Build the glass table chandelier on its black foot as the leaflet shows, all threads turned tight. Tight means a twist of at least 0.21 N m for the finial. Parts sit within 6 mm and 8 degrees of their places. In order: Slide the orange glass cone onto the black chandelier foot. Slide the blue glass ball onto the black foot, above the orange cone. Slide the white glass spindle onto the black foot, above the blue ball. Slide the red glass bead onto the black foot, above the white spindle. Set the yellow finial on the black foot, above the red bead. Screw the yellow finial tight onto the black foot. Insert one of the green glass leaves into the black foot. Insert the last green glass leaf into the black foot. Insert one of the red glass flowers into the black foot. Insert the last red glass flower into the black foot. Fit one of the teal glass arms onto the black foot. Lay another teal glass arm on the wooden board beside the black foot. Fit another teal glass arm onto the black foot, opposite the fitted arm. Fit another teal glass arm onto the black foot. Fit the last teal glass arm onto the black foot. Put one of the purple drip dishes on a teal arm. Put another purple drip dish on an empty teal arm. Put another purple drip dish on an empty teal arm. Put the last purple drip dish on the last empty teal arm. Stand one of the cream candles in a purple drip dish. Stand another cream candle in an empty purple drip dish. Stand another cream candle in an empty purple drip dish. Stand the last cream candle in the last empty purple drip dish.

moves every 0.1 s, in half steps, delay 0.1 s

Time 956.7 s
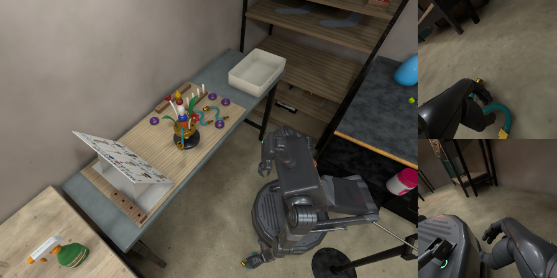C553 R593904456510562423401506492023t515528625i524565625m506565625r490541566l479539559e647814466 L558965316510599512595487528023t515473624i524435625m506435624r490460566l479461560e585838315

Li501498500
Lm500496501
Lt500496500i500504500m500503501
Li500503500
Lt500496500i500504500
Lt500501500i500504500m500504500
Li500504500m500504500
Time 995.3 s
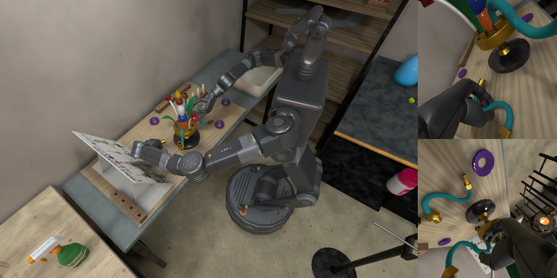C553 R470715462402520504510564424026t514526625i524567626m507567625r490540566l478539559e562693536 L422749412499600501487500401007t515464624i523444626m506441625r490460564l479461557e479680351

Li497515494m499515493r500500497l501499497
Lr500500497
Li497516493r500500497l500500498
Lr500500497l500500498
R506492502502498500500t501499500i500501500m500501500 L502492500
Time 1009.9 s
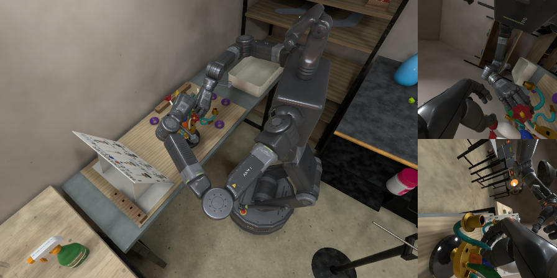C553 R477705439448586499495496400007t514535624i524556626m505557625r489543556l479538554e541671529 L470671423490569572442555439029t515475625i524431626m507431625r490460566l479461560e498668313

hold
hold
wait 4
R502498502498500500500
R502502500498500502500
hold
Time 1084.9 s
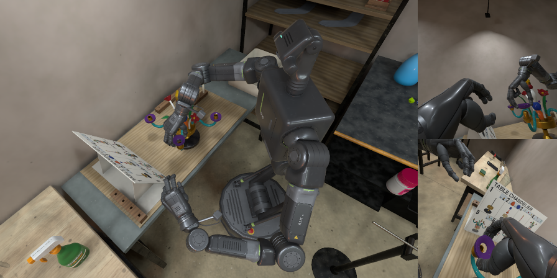C553 R457699397504600500422503437049t515513625i524577626m507578625r490542556l478542551e484678486 L460690343477538590550584477026t515474624i524433625m507432625r490460566l479461560e555710286

hold
R502506500504500502500
R504514500506500504500
R504512500506500504500
R502508502
hold
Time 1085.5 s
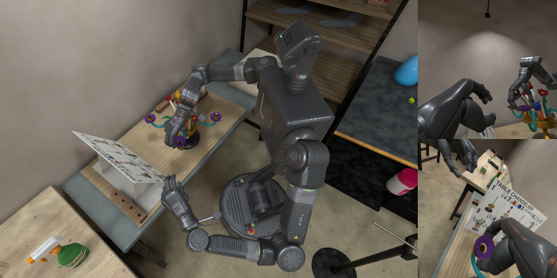C553 R457701397502600504422504437049t515513625i524577626m507578625r490542556l478542551e483679485 L460690343477538590550584477026t515474624i524433625m507432625r490460566l479461560e555710286

R502502504
R504504504
R504508502
R502510502
R502514502
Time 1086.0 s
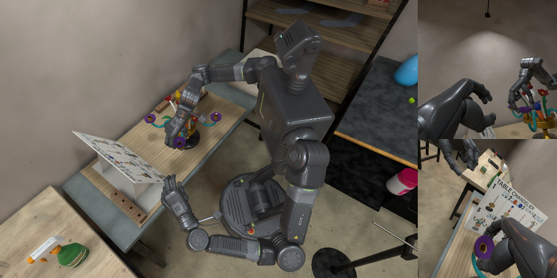C553 R457704397502600504422504437049t515513625i524577626m507578625r490542556l478542551e484680485 L460690343477538590550584477026t515474624i524433625m507432625r490460566l479461560e555710286

R502516504
R502514504
R502514504
R504514502
R504510502
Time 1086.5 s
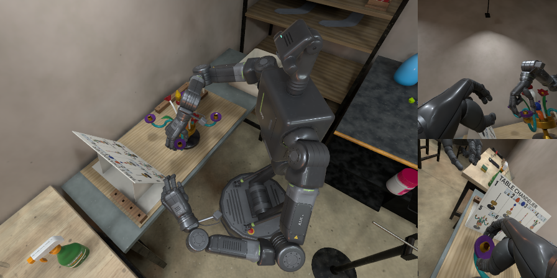C553 R457708398502600504422504437049t515513625i524577626m507578625r490542556l478542551e485682486 L460690343477538590550584477026t515474624i524433625m507432625r490460566l479461560e555710286

R502502502
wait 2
R502498502t500506500i500497500m500497500
R502496502t499500500i500499500m500499500
Rt500499500i500501500m500501500
R502492502t500499500i500502500m500502500
R502478502t500498500i500503500m500502500
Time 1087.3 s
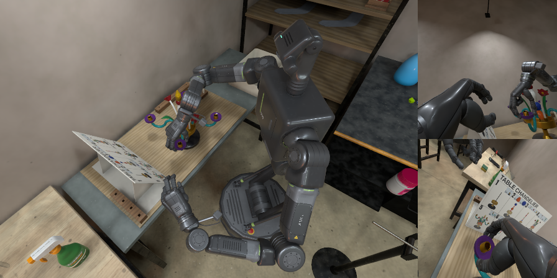C553 R457708398502600504422504437052t515512625i524578626m507579626r490542556l478542551e485682486 L460690343477538590550584477026t515474624i524433625m507432625r490460566l479461560e555710286

R502460502t500497500i500503500m500503500
R506444504t500493500i500509500m500508500r500500503l501498502
R511434511i500509500m500509500r500499504l500499503
R527424527r500498507l501498506
R540416544l500499504
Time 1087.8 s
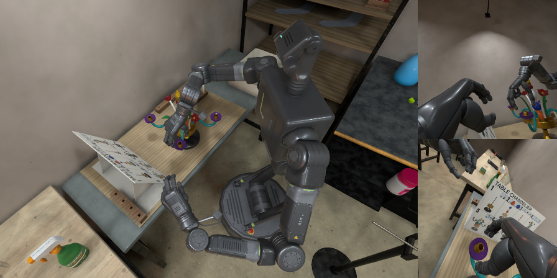C553 R458696399501600504422504437068t514505625i524588626m507588626r490541559l478541553e483675486 L460690343477538590550584477026t515474624i524433625m507432625r490460566l479461560e555710286

R549414555r500500504e504450534
R551416559r500500502l500500502e508448538
R551420567r500500502l501499502
R546428576r500500502l500500502
R542440588l500500502
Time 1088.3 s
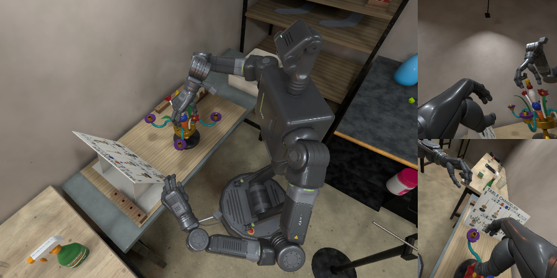C553 R471673416501600504422503437070t514504625i524589626m507589626r490540565l479539559e486664497 L460690343477538590550584477026t515474624i524433625m507432625r490460566l479461560e555710286

R535452600l500500501
R531466608
R524476611
R518486613
R514494613
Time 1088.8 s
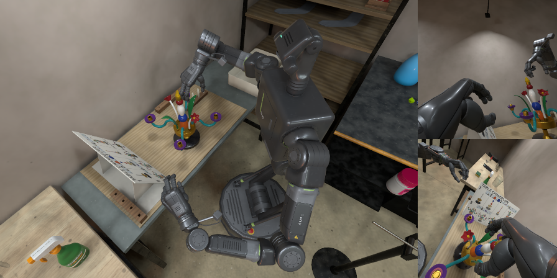C553 R478665443501600504422503437070t514504625i524589626m507589626r490540566l478539560e506661520 L460690343477538590550584477026t515474624i524433625m507432625r490460566l479461560e555710287

R510502613
R508510611498500498500
R505520606494508494500
R499526602488520491500e677412533
R493530590481542485500e644418509
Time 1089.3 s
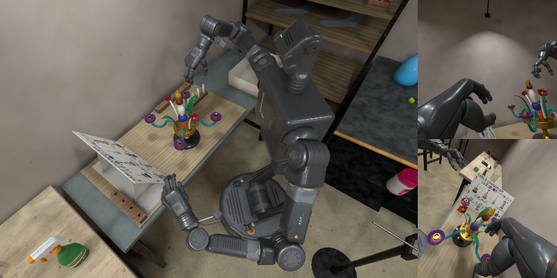C553 R480669471505600499419504442070t514504625i524589626m507589626r490540566l478539560e547649537 L460690344477538590550584477026t515474624i524433625m507432625r490460566l479461560e555710286

R490534580475564479500
R488544570477576477500
R487552565485580479500
R487560561497582484500
R485568555507582490500
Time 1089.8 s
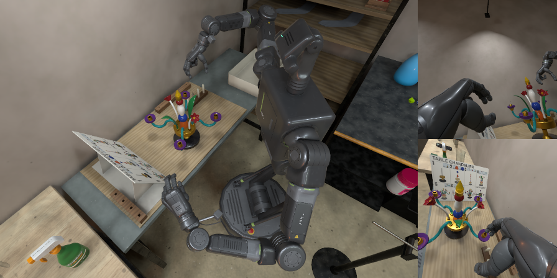C553 R478679487514596477401513494070t514504625i524589626m507589626r490540566l478539560e566635535 L460690344477538590550584477026t515474624i524433625m507432625r490460566l479461560e555710286

R481580549520580495500
R478586543532574502500e448508507
R474594535538560508500
R470598533537544512500
R468602530526524507500
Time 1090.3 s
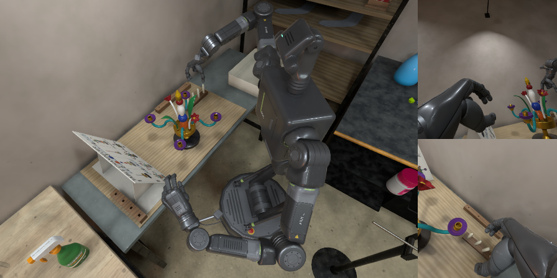C553 R472701500503600492417507556070t514504625i524589626m507589626r490540566l478539560e553639536 L460690344477538590550584477026t515474624i524433625m507432625r490460566l479461560e555710287

R470598531
R474592531
R479578525
R487548513
hold
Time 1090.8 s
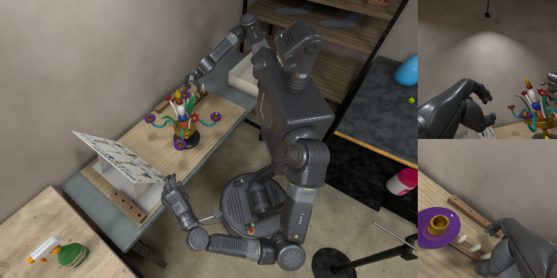C553 R466725508501600500421501561070t514504625i524589626m507589626r490540566l478539560e545649536 L460690344477538590550584477026t515474624i524433625m507432625r490460566l479461560e555710287

R498498500
hold
hold
R500498498
hold
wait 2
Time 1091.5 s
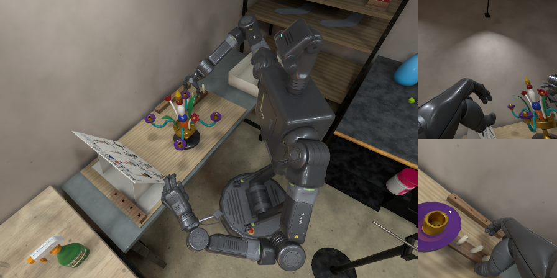C553 R465725508500600500421500561070t514504625i524589626m507589626r490540566l478539560e545649536 L460690344477538590550584477026t515474624i524433625m507432625r490460566l479461560e555710287

hold
R498498496
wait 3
R500502498t501503500i500497500m499495500
R500506498t501509500i500491500m499489500
R500510500t500510500i500489500m500488500
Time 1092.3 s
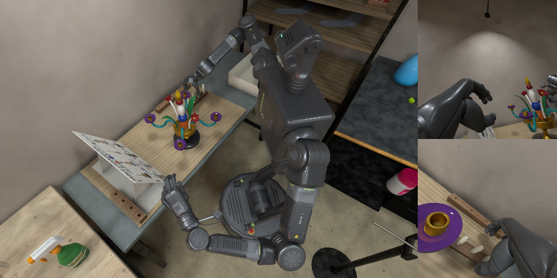C553 R465726508500600500421500561066t515506625i524587626m506587626r490540566l478539560e545650536 L460690344477538590550584477026t515474624i524433625m507432625r490460566l479461560e555710287

R500510500t500510500i500489500m500488500
R500510500500500502500t500510500i500488500
R500510500t500510500i500494500m500494500
R500510500t500499500m500498500
R500508498t500504499i499496499m500494499r500500499l501500499
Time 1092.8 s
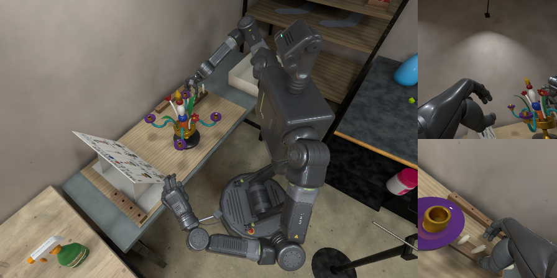C553 R465729508499600500421500561035t515521625i524571626m506572626r490540566l478539560e544650536 L460690344477538590550584477026t515474624i524433625m507432625r490460566l479461560e555710287

R500508498t500502500i499498500m500498500r499500500l501500500
R500508500t500504499i500498499m500499499r500500499
R500510500t500507499i500497499m500498499r500500499l500500499
R500510500t500501500i500501500m500501500r501500500l500500501
R500510500i500501501r500500501
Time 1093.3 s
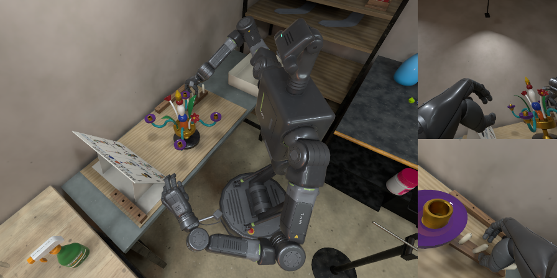C553 R465732508499600500421500561027t515526624i524567625m506568624r490540565l479539559e543652536 L460690344477538590550584477026t515474624i524433625m507432625r490460566l479461560e555710287

R500508500l500500501
R500508498
R500508498
R500510498
R500510498
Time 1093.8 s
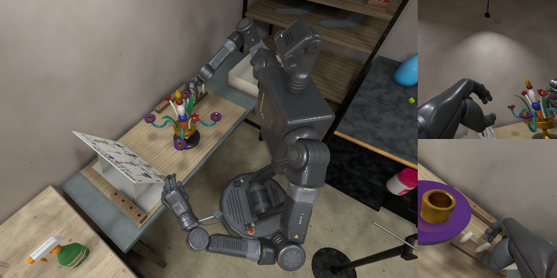C553 R465734508499600500421500561030t515524624i524569626m506570625r490540566l479539560e543653536 L460690344477538590550584477026t515474624i524433625m507432625r490460566l479461560e555710287

R500508498
R500508500
hold
hold
R500498498
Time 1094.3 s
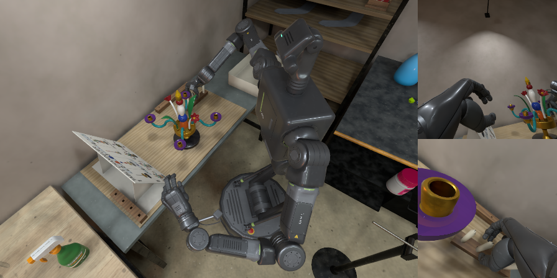C553 R465737508499600500421500561030t515524624i524569626m506570625r490540566l479539560e542654536 L460690344477538590550584477026t515474624i524433625m507432625r490460566l479461560e555710287

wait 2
Rt500505500i500494500m500495500
R500498500
Rt500505500i500494500m500495500
Rt500505500i500493500m500495500
Ri500494500m500495500
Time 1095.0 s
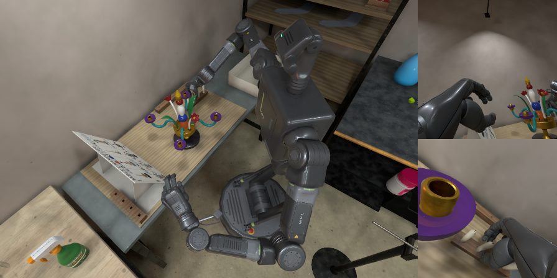C553 R465737508499600500421500561018t515530624i524562626m506564625r490540566l479539560e542654536 L460690344477538590550584477026t515474624i524433625m507432625r490460566l479461560e555710287

Rt500504500i500493499m500495500
Rt500504500i500493499m500495500
Rt500505500i500494500m500495500
Rt500501500i500495500m500495500
Rt500505498i499499499m500498499r500500499l500500499
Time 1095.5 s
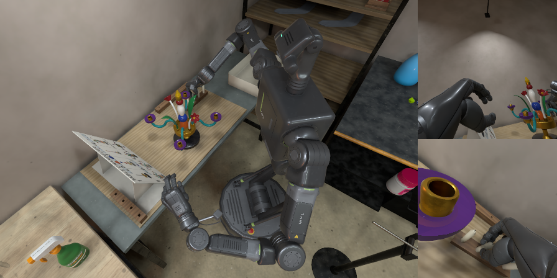C553 R465737508499600500421499561007t515533625i524553626m506557626r490540566l479539560e542654536 L460690344477538590550584477026t515474624i524433625m507432625r490460566l479461560e555710287

Rt501513495i498496497m500495497r500500497l500500498
Rt502521492i498494496m499493495l501500497
Ri498492497m499491496r500500497
Ri498492497m499490496r500500497l501501497
Rm500490495r500500497
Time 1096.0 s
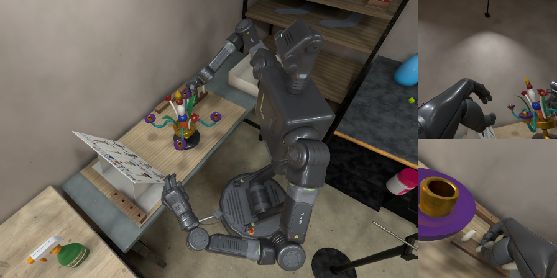C553 R465737508499600500421499561003t516537623i523552625m505558625r490540562l479540556e542654536 L460690344477538590550584477026t515474624i524433625m507432625r490460566l479461560e555710287

Rt501516494r500500497l501500498
Rr500500497l500500498
R502494498
R502476498t500517494r500501497l500500498
R500454496
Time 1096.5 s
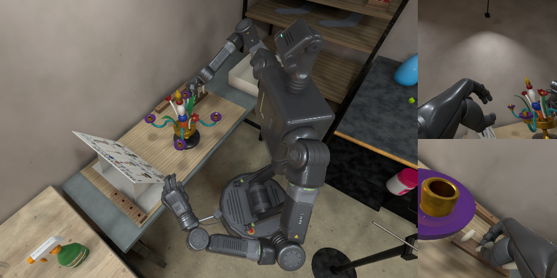C553 R465735508499600500421499561003t516537623i523552625m506558625r490540558l479540553e543653536 L460690344477538590550584477026t515474624i524433625m507432625r490460566l479461560e555710287

R503434482l500501498
R508424464502498500500
R513412449m500489495r499501499
R513408441502496500500
R513404437t500516494r500502499l500501499
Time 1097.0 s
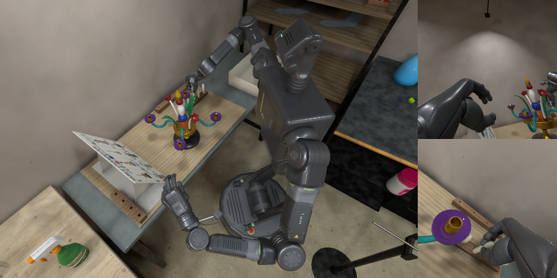C553 R467715499498600501420498560003t516537624i523552625m506558625r490541556l478541551e545649536 L460690344477538590550584477026t515474624i524433625m507432625r490460566l479461560e555710287

R513406435500496498500
R513404435
R511410438502496498500
R509430450
R504454464
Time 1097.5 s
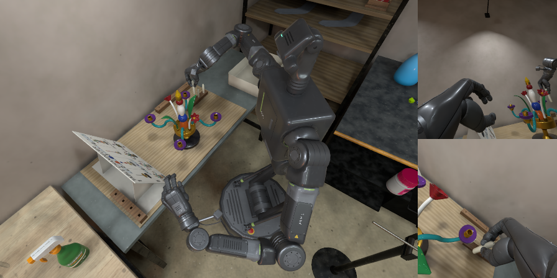C553 R471693484499600502418498558003t515537624i523552625m506558625r490543556l478542551e533661534 L460690344477538590550584477026t515474624i524433625m507432625r490460566l479461560e555710287

R503464472500500500500
R503466472e457506484
R503466472500498500500e463480486
R501466472e469456488
R504468470e472446491
